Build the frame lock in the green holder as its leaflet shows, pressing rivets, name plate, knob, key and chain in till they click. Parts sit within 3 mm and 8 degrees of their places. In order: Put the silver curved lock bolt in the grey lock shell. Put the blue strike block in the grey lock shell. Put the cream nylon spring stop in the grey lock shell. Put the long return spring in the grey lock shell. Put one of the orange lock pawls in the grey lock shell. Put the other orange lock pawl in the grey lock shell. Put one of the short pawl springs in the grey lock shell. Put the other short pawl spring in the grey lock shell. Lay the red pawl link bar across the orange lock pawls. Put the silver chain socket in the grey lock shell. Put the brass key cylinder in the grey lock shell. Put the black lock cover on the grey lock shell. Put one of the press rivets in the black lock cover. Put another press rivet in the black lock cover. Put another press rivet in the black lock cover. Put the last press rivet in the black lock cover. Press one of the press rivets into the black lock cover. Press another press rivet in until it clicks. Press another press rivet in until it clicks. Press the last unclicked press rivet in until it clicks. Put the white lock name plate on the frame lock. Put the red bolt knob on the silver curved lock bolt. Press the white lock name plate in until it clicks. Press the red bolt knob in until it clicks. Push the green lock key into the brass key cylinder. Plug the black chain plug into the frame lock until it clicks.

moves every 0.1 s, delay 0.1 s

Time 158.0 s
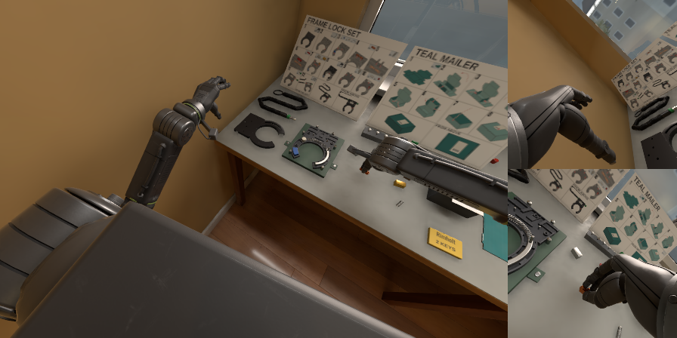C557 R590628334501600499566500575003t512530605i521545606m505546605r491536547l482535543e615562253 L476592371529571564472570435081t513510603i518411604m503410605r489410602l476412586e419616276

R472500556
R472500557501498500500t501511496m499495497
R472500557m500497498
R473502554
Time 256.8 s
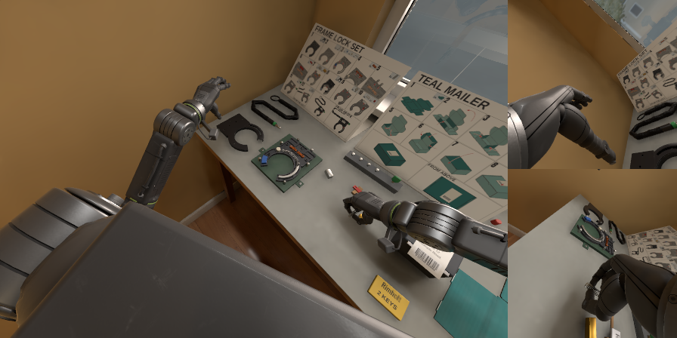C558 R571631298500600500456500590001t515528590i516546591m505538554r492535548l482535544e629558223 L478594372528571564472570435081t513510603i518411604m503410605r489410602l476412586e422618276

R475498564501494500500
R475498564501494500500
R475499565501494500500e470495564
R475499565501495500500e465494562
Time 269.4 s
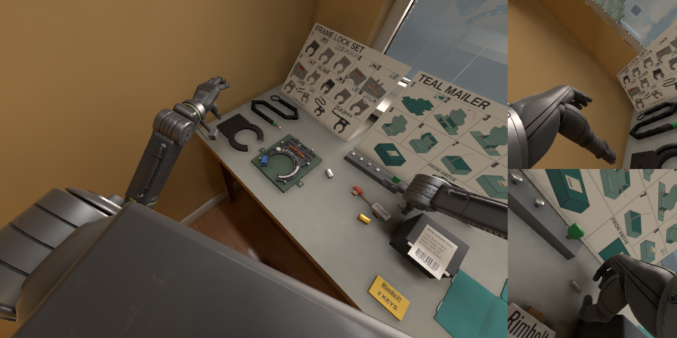C558 R626642303513597480585499553017t514519591i514560592m505537562r492533555l482533550e625559240 L478594371528571564472570435081t513510603i518411604m503410605r489410602l476412586e422618276

R493515505
R495514503
R498510501
hold
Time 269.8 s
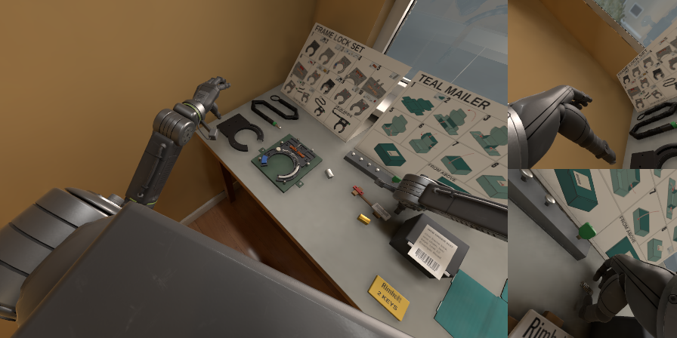C558 R624647305513597479586500551017t514519591i514560592m505537562r492533555l482533550e623562244 L478594371528571564472570435081t513510603i518411604m503410605r489410602l476412586e422618276

R500502499
hold
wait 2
Rt500503500i500497500
Rt501505500i501495500
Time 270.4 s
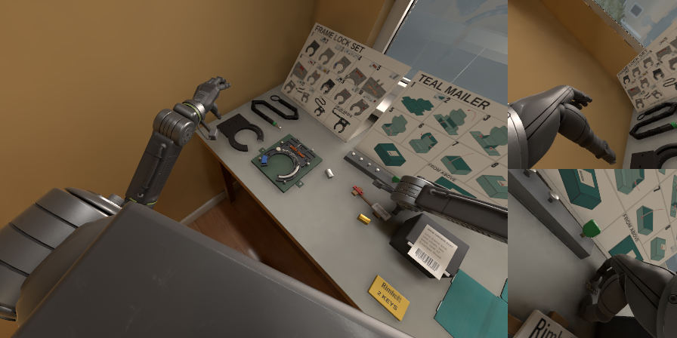C558 R624649305513597479586499551017t514519591i514560591m505537562r492533555l482533550e623563244 L478594371528571564472570435081t513510603i518411604m503410605r489410602l476412586e422618276

hold
Ri501495501
Ri500495501
Rt500501499i500495500
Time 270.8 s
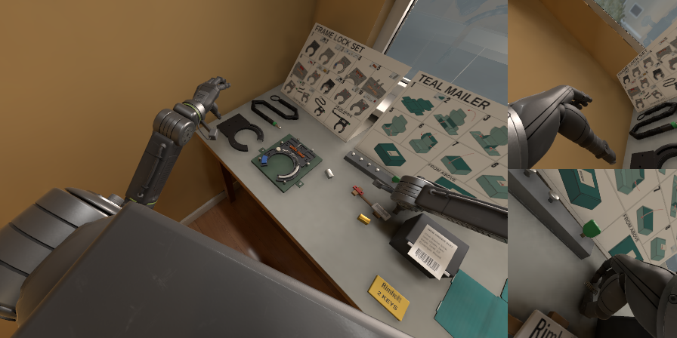C558 R624648305513597480586499551009t515524591i515554592m505537562r492533555l482533550e623563244 L478594371528571564472570435081t513510603i518411604m503410605r489410602l476412586e422618276

Rt500502500i500495500
Rt500503500i501495500
Rt500503500i501495500
Rt500503500i501495500
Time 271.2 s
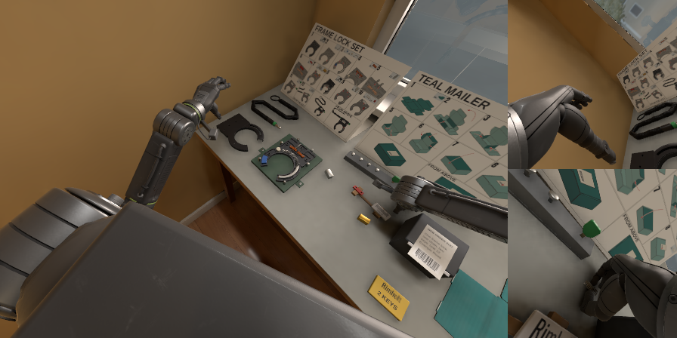C558 R624648305513597480586499551004t515526591i515549591m505537562r492533555l482533550e623563244 L478594371528571564472570435081t513510603i518411604m503410605r489410602l476412586e422618276

Rt500503500i500495500
Rt500500499i500499500
Rt500503498i500498498m500500499r500500498l500500499
Ri501497498m500500497l500500498
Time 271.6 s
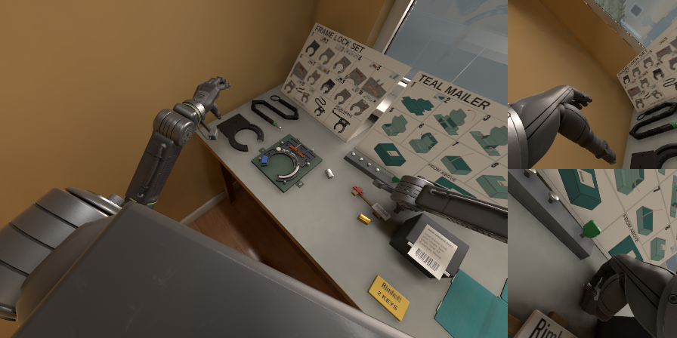C558 R624648305513597480586499551002t514527591i516546592m505537562r492533555l482533550e623562244 L478594371528571564472570435081t513510603i518411604m503410605r489410602l476412586e422618276

Rt501505498i501496498r500500497
Rm500500497l501500498
Rm500500497r500500498l501500498
Rr500500498
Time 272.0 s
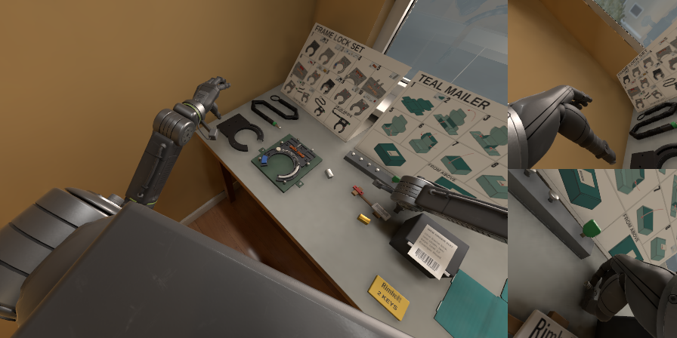C558 R624649305513597479586499551001t515528590i516546591m505537559r492533552l482533547e623563244 L478594371528571564472570435081t513510603i518411604m503410605r489410602l476412586e422618276

Rt500503499i500497499m500500497r500500498l500500498
Rt500502499r500501499l500501499
Rm500500499
R499497499m500500501
R499491499
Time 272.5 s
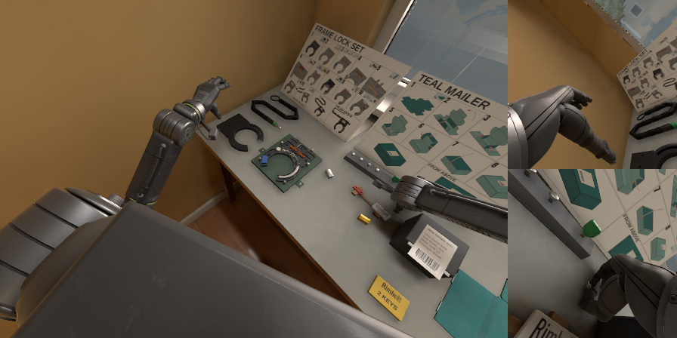C558 R624649305513597479586499551001t515527590i516546591m505537555r492534551l482534545e623563244 L478594371528571564472570435081t513510603i518411604m503410605r489410602l476412586e422618276

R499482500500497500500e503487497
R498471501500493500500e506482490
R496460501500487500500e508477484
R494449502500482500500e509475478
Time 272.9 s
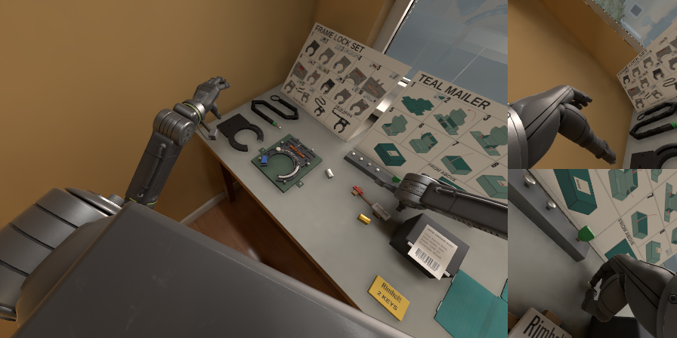C558 R623644305514597480584499554001t515527590i516546592m505537556r492534551l482534545e624559243 L478594371528571564472570435081t513510603i518411604m503410605r489410602l476412586e422618276

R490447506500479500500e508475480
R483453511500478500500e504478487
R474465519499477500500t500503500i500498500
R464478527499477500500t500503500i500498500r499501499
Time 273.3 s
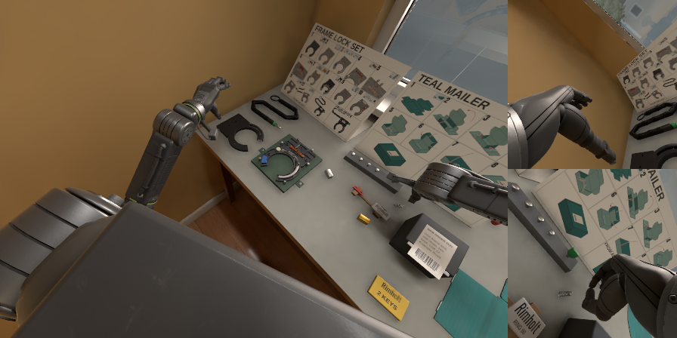C558 R620627307518597484570499571000t515529589i516543590m505537557r492534551l482534545e626551236 L478594371528571564472570435081t513510603i518411604m503410605r489410602l476412586e422618276

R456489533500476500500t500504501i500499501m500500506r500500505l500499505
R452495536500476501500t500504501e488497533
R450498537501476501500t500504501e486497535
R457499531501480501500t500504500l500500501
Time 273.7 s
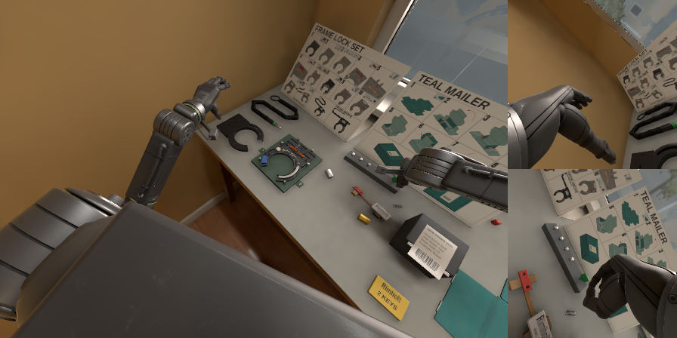C558 R607622318522597488548500588000t515533590i516543592m506536561r492534554l482533549e624549243 L478594372528571564472570435081t513510603i518411604m503410605r489410602l476412586e422618276

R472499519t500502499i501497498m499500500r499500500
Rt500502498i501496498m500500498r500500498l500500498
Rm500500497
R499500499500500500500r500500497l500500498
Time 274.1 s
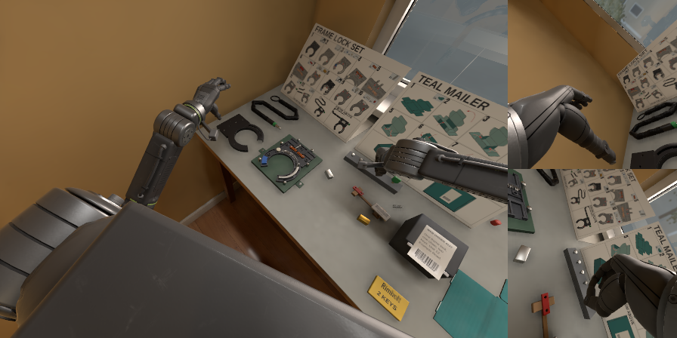C558 R597622326523597493532500595000t514534591i516543592m505537562r492534555l482533550e621549251 L478595371528571564472570435081t513510603i518411604m503410605r489410602l476412586e422618275

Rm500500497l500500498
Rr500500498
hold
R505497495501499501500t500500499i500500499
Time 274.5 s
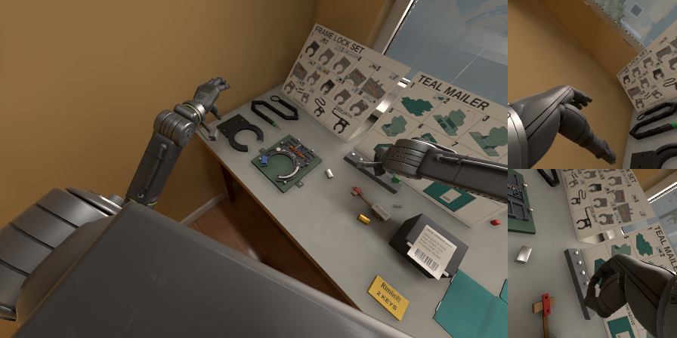C558 R596622326523597492532500595000t514534590i517542592m505537558r492534552l482533547e621549251 L478594371528571564472570435081t513510603i518411604m503410605r489410602l476412586e422618275

R513494489501498503500t500493501i499508500m500500502r500500502l501500501
R525498481502496505500t500489500i499514500m500500504r500500503l500500502
R535507474502494507500t500488501i498514500m500500504r500500504l500500503
R542519468502493509500t500492501m500500503r500500502l500500502
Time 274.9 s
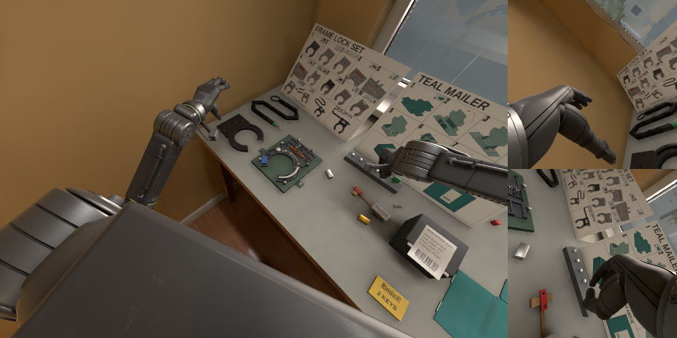C558 R600621323520598494530500595002t514528591i516549592m505537560r492534553l482533548e623549245 L478595371529571564472570435081t513510603i518411604m503410605r489410602l476412586e422618275

R545528466502492510500t500497500e514509448
R542533468503492510500
R537536473503493509500
R528535479502494508500
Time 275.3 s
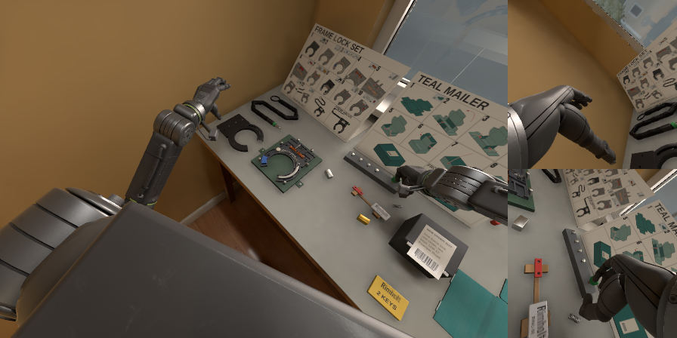C558 R614629314510599498522500598013t514521591i514558591m505537562r492534555l482533550e628552229 L478594371528571564472570435081t513510603i518411604m503410605r489410602l476412586e422618276

R520533484501495507500
R513526489501496505500
R508519493501497503500e500509497
R504511495e500508498 Le501500500
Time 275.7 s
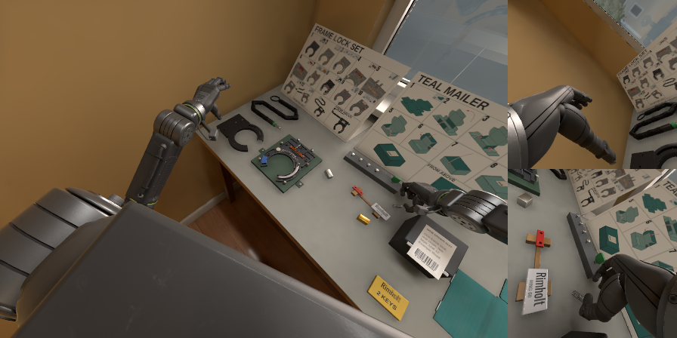C558 R621641308502600500515500599013t514521591i514558591m505537562r492534555l482533550e629555223 L478594372528571564472570435081t513510603i518411604m503410605r489410602l476412586e422618276

hold
hold
R500500499
hold
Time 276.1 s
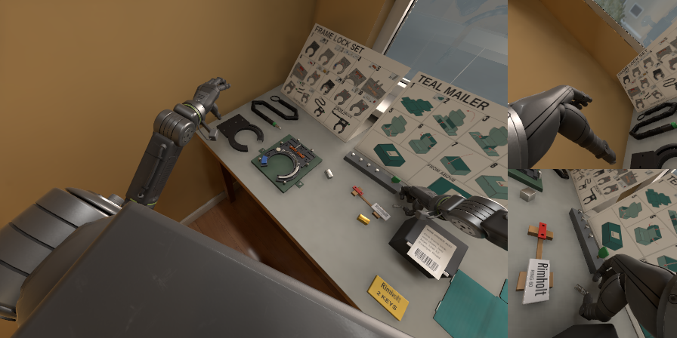C558 R623644307500600500513500599013t514521591i514558591m505537562r492534555l482533550e629557223 L478594371528571564472570435081t513510603i518411604m503410605r489410602l476412586e422618275

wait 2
R499501499500499501500t499499500
R498503499500497501500
R497506500500494501500
R496508500501493500500
